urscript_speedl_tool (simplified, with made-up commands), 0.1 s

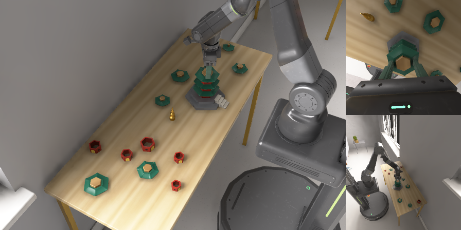R 141 998 1148, 0 100 0, -2 0 100, 54. Base. Camera 1852, 0 74 67, 100 0 0

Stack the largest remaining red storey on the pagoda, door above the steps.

speedl(in_tool([-0.002, -0.004, -0.017, 0.00, 0.00, 0.00]), a=5)
rq_move(131)
set_base([0.000, 0.000, 0.00])
